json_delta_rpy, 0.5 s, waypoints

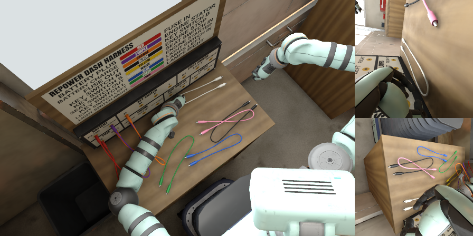R 459 -367 165, 57 -31 -76, -21 84 -50, 10, tips 14 23 90, 14 56 91, 6 36 62. L 583 -67 24, 57 1 -82, -2 100 0, 10, tips 14 -23 90, 14 -56 92, 6 -36 62. Base. Camera 242 160 1075, 25 -18 -95, -60 -80 0

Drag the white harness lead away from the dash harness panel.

{"right": {"position": {"x": -0.1, "y": -0.3, "z": 0.5}, "rotation": {"roll": 0.3, "pitch": 0.3, "yaw": 0.0}, "thumb": {"thumb_x": 0.4, "thumb_y": 0.1, "thumb_z": -0.1}, "index": {"index_x": -0.4, "index_y": 0.0, "index_z": -0.3}, "middle": {"middle_x": 0.0, "middle_y": 0.0, "middle_z": -0.4}}, "left": {"position": {"x": 0.0, "y": 0.0, "z": -24.0}, "rotation": {"roll": 0.0, "pitch": -0.3, "yaw": -0.1}, "thumb": {"thumb_x": -0.1, "thumb_y": 0.1, "thumb_z": 0.0}, "index": {"index_x": -0.3, "index_y": 0.1, "index_z": 0.0}, "middle": {"middle_x": 0.0, "middle_y": 0.0, "middle_z": 0.1}}, "base": {"forward": 0.3, "left": -0.3, "turn_left": 0.0}}
